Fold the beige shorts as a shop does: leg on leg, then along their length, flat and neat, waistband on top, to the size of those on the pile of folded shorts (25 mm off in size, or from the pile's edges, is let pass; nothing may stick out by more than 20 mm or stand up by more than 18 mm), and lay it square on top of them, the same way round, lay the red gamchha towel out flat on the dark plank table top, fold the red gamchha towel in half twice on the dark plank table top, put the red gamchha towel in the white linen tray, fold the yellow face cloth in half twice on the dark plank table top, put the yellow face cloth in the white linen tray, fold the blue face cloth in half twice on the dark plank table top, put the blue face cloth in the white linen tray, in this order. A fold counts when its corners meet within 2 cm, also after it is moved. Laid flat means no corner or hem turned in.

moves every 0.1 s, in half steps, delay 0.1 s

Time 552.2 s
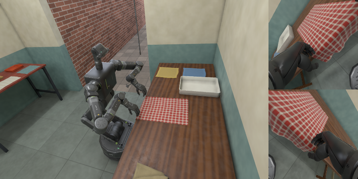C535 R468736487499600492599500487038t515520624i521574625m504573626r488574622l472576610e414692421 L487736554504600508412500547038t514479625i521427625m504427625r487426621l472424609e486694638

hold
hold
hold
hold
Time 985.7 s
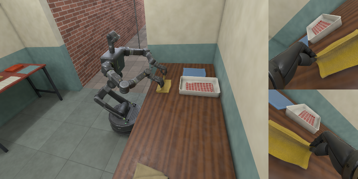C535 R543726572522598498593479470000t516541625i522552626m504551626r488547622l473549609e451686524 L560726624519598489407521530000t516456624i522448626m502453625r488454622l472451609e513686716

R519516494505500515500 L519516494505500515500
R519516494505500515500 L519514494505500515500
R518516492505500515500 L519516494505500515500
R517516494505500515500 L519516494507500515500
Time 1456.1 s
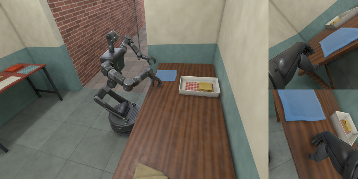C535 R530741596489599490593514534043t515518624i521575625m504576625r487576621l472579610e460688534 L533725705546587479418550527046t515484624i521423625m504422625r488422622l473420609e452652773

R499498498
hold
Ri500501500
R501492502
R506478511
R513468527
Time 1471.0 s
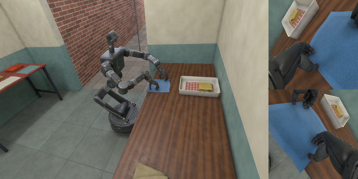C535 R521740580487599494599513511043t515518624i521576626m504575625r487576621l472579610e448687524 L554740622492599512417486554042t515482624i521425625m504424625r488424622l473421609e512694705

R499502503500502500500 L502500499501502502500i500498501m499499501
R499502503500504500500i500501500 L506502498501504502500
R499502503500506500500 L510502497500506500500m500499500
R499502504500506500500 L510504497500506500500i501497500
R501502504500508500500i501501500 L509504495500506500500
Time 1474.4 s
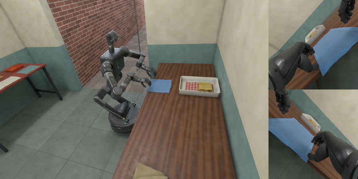C535 R506729584544589489589455491045t515517624i521577625m504577625r487577621l472579610e431696518 L524729633542589483425545548044t515483624i521423625m504423625r488423622l473420609e497705731

R466508505500506473500m500501500r500501500 L461508515484492478500t500501500r500499500
R468510504500508473500 L461510517482490478500
R468512506500508473500e475534513 L463514514482490478500
R468516506500508473500e477534514 L466516513482490478500
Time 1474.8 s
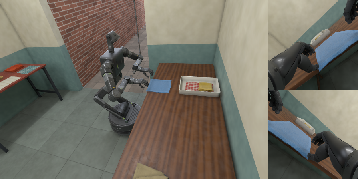C535 R500731585559579486578439488046t515517624i521577625m504577625r487578621l472579610e425703520 L517731635556579476430561538045t515483624i521423625m504423625r488422622l473420609e488712734

R470516506499508471500e475534514 L468518512484492476500e464528505
R472520503499508471500e476534516 L472518511484492476500
R476520504500506473500t500499500i500501500l500501500 L476520510484492478500m500499500l500499500
R480522504498506473500 L480522509484492478500
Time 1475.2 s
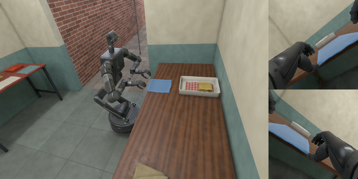C535 R494734586573566482565425484046t515517624i521577625m504578625r487578621l472579610e420710522 L511734638569566472439575526045t515484624i521423625m504423625r488422622l473420609e481718736

R484524503496504474500 L485524505486494477500
R488528502495504472500 L490526503487496475500
R496532501495502472500 L498532501487498475500
R506540500493502473500 L506542498489498474500
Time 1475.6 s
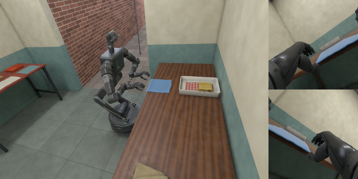C535 R491738586583551479549414484047t515516624i521578625m504578625r487578621l472580610e417715526 L509738639580551469451586517046t515484624i521423625m504422625r488422622l473420609e475723735

R511546496492500475500 L511546496492500475500
R513542496494500481500e513518521 L513542496495500478500
R511530496496500487500 L511530496496500487500
R508514498 L506514498498500494500
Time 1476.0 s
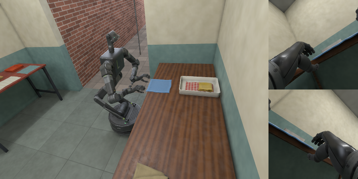C535 R494746586590537477535407488047t515516624i521578625m504578625r487578621l472580610e418720531 L511746638587536467466593512046t515484624i521423625m504422625r488422622l473420609e473726731

L502504499
hold
L500500500500500500500
hold
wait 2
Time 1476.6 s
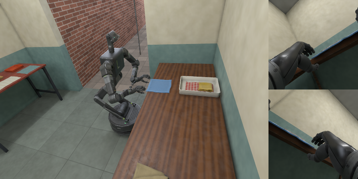C535 R494747585591535476533406489047t515516624i521578625m504578625r487578621l472580610e419721532 L511747638588535466467594511046t515484624i521423625m504422625r488422622l473420609e473727730

R503500501
L502500499
R503500501
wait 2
R510498497 L512498498e511496496
R520498496499500498500 L522496495l500501500
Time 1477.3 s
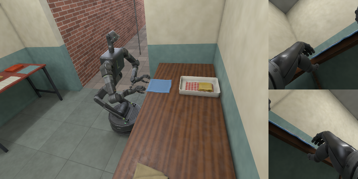C535 R494747586591535476533406489047t515516624i521578625m504578625r487578621l472580610e419721532 L511747638587535466467594511046t515484624i521423625m504422625r488422622l473420609e473727730

R531494492 L531492492
R534492489497500499500r500499500l500499500 L535492491r500501500
R532488489t501505500i500498500m500499500 L533490491t501495500i500502500m500502500l500501500
R527488491t500502500m500498500r500498500 L525488494t500498500r500502500
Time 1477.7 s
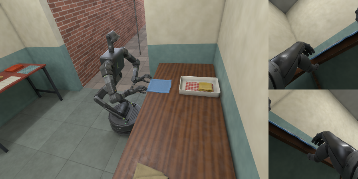C535 R499746584591534476532406489047t515516624i521578625m504578625r487578621l472580610e421720532 L516746636587535466467594511046t515484624i521423625m504422625r488422622l473420609e476726729

R519486494t500502500i500499500m500499500r500497500l500496500 L517484494t500498500i500501500m500501500r500503500l500503500
R513486496t500506500i500496500m500498500r500495500l500494500 L511484496t500494499i500503500m500502499r500505500l500506500
R506490498t500504500i500495500m500496500l500498500 L506488498t500496500i500504500m500505500l500503500
R502492499t500504500i500495500m500495500r500495500l501496500 Lt500496500i500504500r500505500l500504500
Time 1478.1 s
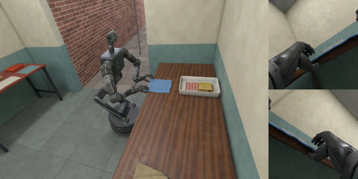C535 R504744583591534476532406490041t515520624i521575625m504576625r487574621l472576610e422719531 L520744635587535466467594511040t515480624i521425625m504424625r488426622l473424609e478725729

R498496501t500503500i500495500m500495500l501496500 L498496501t500498500i500504500m500504500l500504500
R496496501t500503500i500495500m500495500r500495500 Lt500499500i500501500m500501500r500504500l500505500
Rt500503500i500496500m500496500l500496500 L496496501t500495499i500502500m500501500r500503500l500504500
R496498501t500503500i500495500m500495500r500495500l500496500 Lt500497500i500504500m500505500r500504500l500503500
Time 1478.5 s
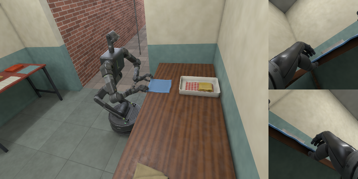C535 R504743583591534476532406490029t515525624i521568625m504569625r487569621l473571610e422719531 L520743635587535466467594511031t515476624i521430625m504429625r488431622l473429609e478725729

Rt500503500m500495500l500495500 L496498501t500497500r500504500l499504500
Rt500504500i500495500m500495500r500495500l500494500 Lt500498501i500504500m500505500r500505500l499505500
R498500501t500504500m500496500r500497500 L496500501t500497500i500504500m500505500r500504500
Rt500504500i500495500m500495500r500496500l500495500 Lt500497500i500504500m500505500r500505500l500505500
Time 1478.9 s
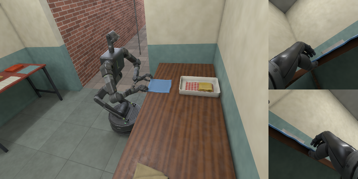C535 R503743583591534476532406490020t515528624i521563625m504563625r487563622l473565610e422719531 L520743635587535466467594511023t515472624i521434625m504434625r488436622l472434609e477725729

R496502501t500504500r500497500 L498502501t500496500i500504500m500505500
Rt500504500i500495500m500495500r500495500l500496500 L498502501i500504500m500505500r500505500l500505500
R498502501t500504500 L498502501t499496500i500504500m500505500
R498502501t500504500i500495500m500495500r500495500l500495499 L498502501t499496500i500504500m500505500r500505500l500505500
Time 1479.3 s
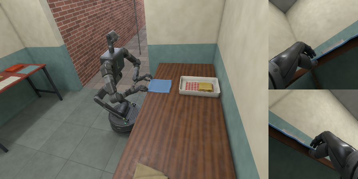C535 R503744583591534476532406490010t515533624i521558626m504558625r487558622l472560610e422719531 L519743636587535466467594511013t516468624i521439625m504441625r488442622l472440610e477725729

Rt499504500i500494500m500495500r500495500l500494499 L498502501t500496500i500505500m500505500r500505500l500506500
R498502501t499504500i500494499m500495500r500495500l500494500 L498502501t500496500i500505500m500505500r500505500l500506500
Rt500505500i500493498m500494500r500495500l500495500 Lt500495500i500505500m500505500r500506500l501506500
Rt500507499m500494499r500495500l500495500 Lt500495500i500505500m500506500r500505500l501505500
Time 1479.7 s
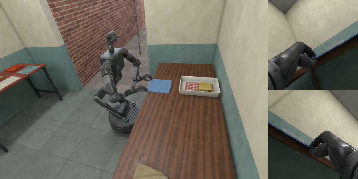C535 R502744583591534476532406490002t515536625i521553626m504553626r487552622l472553609e421719531 L519744636587535466467594511002t515463624i521445625m504447626r488448622l472446610e477725729

Rt500505499i499497499m500497498 L500500500t500494499i500506499m500506499
R502502499t500509497i499494498m501495497 Lt500492500i500507499
Rt501515495i499491497m501493497 Lt500494498i500504499m500504498
Rt502518494i499489496m501492497 Lt501487495i499507497m501506497
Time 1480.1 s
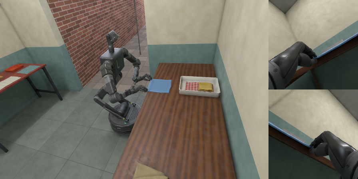C535 R502744583591534476532406490000t515537625i521552626m504553627r487547622l472549609e421719531 L519744636588535466467594511000t515463626i522447626m504450627r488453622l473451610e477725729

Lt501481493i499510496m501508496
Lt502479493i499510496
hold
R504500499 L502498499
R504490499 L504490499
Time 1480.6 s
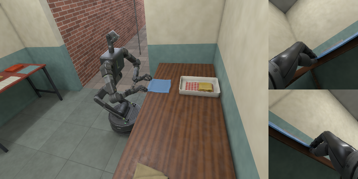C535 R502744583591534476532406490000t515538625i522551626m504553627r487547622l472549609e421720531 L519744636588535466467594511000t515463626i522451625m504451626r488453622l473451610e477725729

R508480498503500503500e507486489 L508480499
R511466496504500505500 L512468498501500504500
R516458497505500509500 L516460497502500508500
R522454495504500511500 L520456496504500511500e521482506
